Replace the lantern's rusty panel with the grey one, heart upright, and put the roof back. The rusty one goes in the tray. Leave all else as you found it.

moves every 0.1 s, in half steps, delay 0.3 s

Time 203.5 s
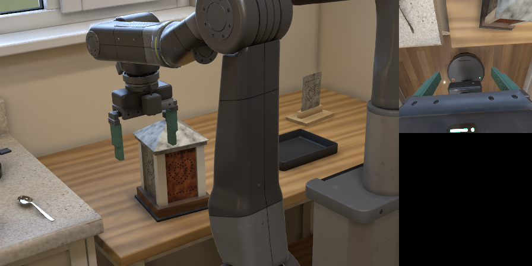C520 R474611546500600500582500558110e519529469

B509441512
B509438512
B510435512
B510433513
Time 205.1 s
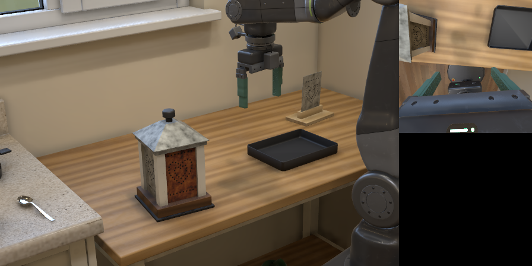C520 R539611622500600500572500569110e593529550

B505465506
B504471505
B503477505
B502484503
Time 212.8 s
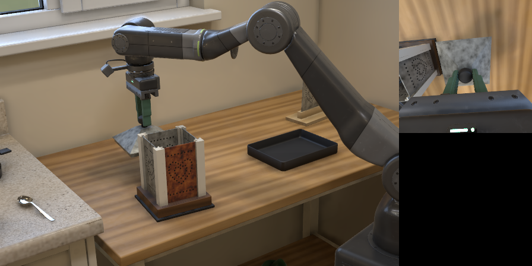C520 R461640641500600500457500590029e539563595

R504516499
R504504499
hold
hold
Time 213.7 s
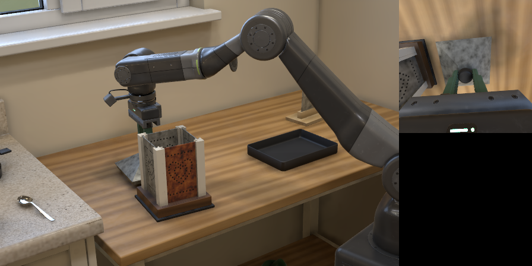C520 R461652641500600500457500590029e537566595

hold
R502498501
hold
hold
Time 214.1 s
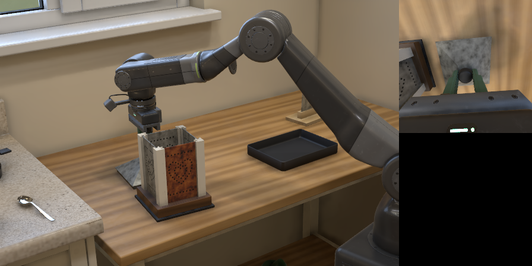C520 R461654641500600500457500590029e536566596

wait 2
R503478499
R504452499
R506422494
R509404486500500500476
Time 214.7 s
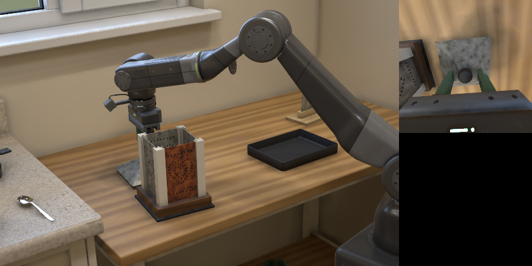C520 R461654641500600500457500590050e537566595

R517396468
R528402448
R537418428
R545436414
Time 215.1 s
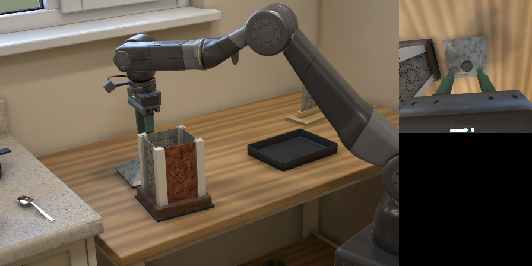C520 R463633637500600500457500590050e543559592

R548456402
R552474397
R553490396
R552500397
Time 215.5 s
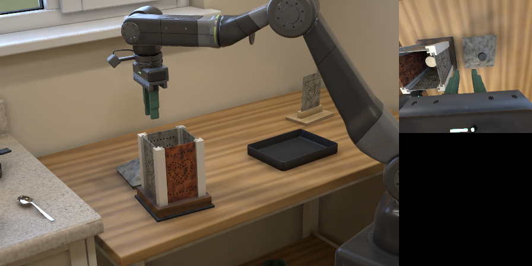C520 R470619622500600500457499590026e556546581

R547510408
R539516425
R528518448
R519518469
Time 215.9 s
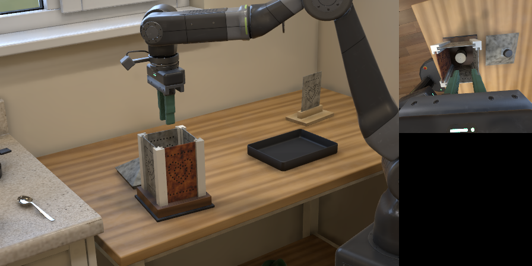C520 R482618596500600501457499590026e569538571

R509510486
R503502497
hold
hold
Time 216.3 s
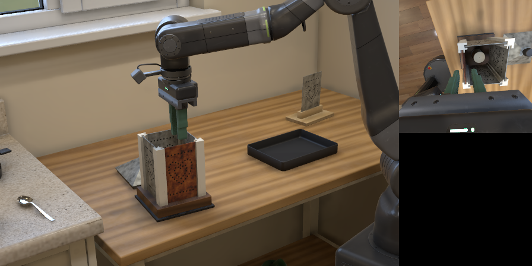C520 R486622588500600500456500590026e573537569

hold
R502520501
R500540500
R499544502
R499538502
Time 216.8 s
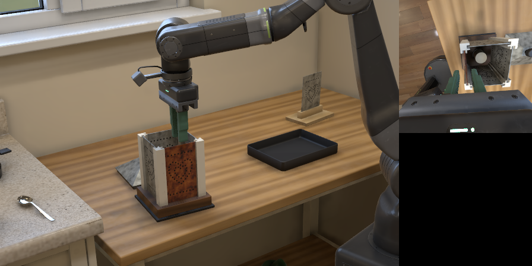C520 R486623588500600500457500590026e572537569

R502522501
hold
hold
R502498501500500500474
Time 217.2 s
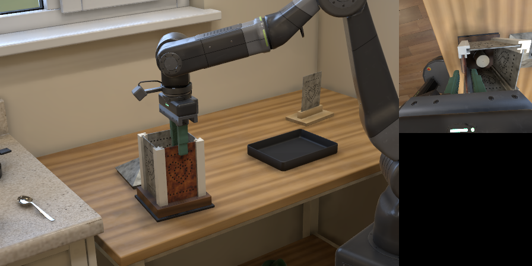C520 R486632588500600500457500590026e569538569

R502498501
hold
hold
hold
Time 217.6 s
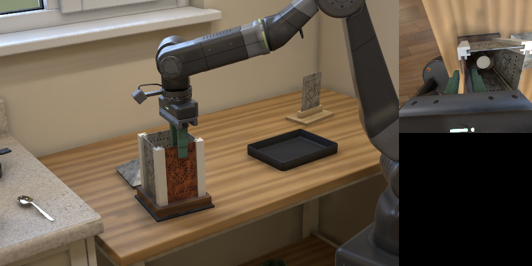C520 R486632588500600500457500590026e569538569

hold
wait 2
R502476501
R502452501
R502432501
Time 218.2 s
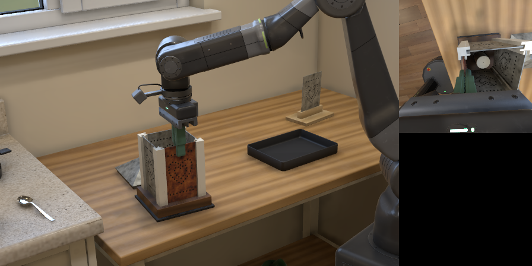C520 R486632588500600500457500590001e569538569

R503420499
R503412499
R504412501
R504414501
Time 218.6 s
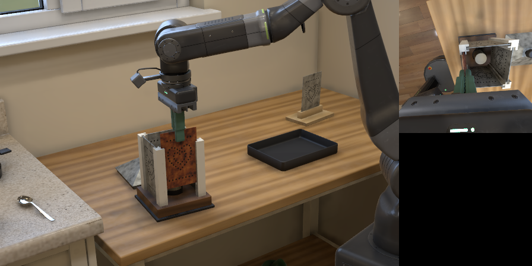C520 R486616588500600500457500590001e573537569

R504414501
R508416507503504499500
R517424519507512498500
R542448544511520498500
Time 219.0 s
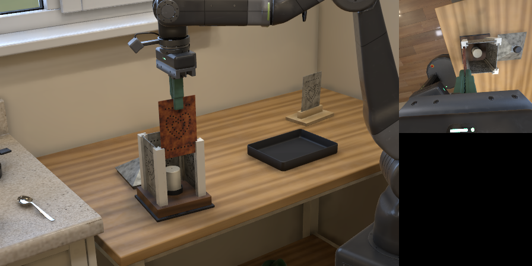C520 R486597588500600500457500590001e576535569

R565476569514526496500
R579502584516532495500
R581520589521538495500
R584532588523540493500
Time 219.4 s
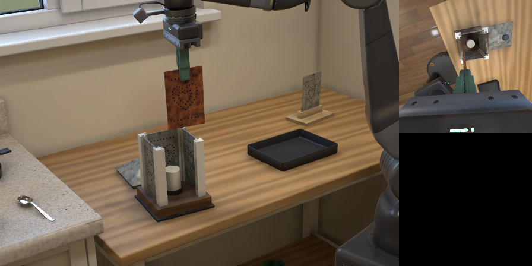C520 R496588600503600509473492596001e582533570

R584540588523542493500
R583546586525546494500
R581548585528548493500
R579550582526546492500
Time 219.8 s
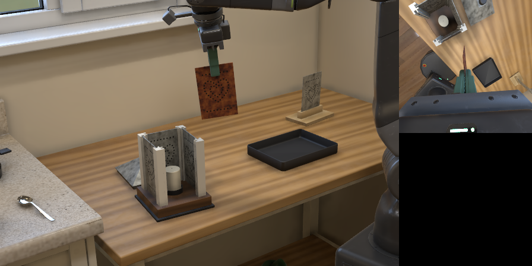C520 R512594617512597521499479598001e591531572

R580552581525546494500
R580554581525546494500
R581554579526544492500
R579558578526542492500
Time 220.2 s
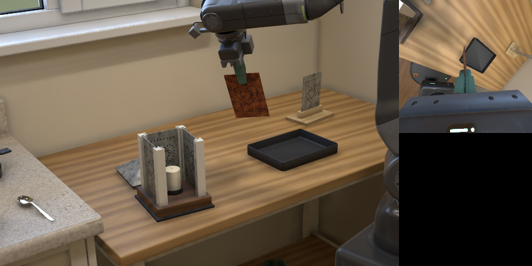C520 R530606636527591533531460586001e593531574

R575560577523540493500
R576560575521538495500
R575562572518534496500
R565558563516526497500
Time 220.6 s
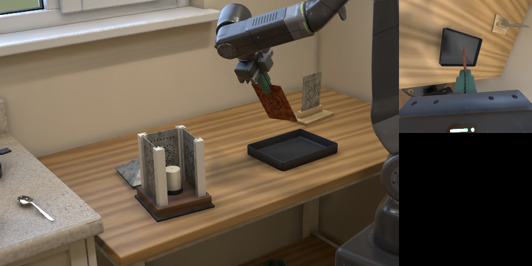C520 R547618653543582537553444563001e588533580

R554552552511518498500
R538542536
R522530522
R512516508
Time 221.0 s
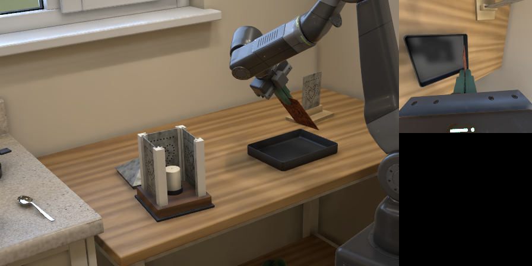C520 R563632668553577536563436543001e583536590

hold
hold
hold
hold
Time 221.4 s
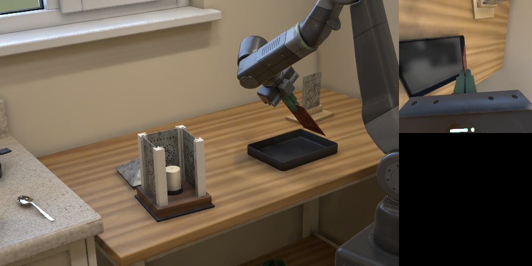C520 R565635670553577536563436543001e582537593

hold
R499498497
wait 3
R498520495
R496540494501502498500
R496544494
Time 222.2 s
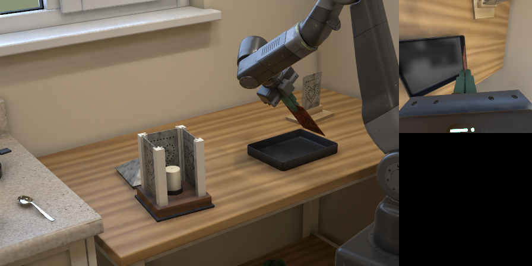C520 R565635670553577536563436543001e582537593

R499538496500500500539
R503522499
R503506499
hold
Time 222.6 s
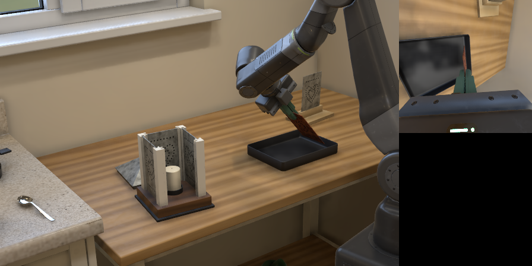C520 R564644669554576536563435543001e577539596

hold
hold
R499500497
R490514492
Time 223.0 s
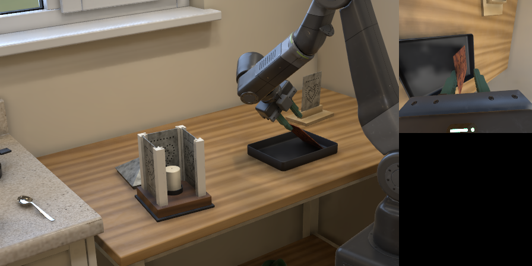C520 R564645669554576536563435543040e577540597

R480530485
R473544480
R469552479
R477552481
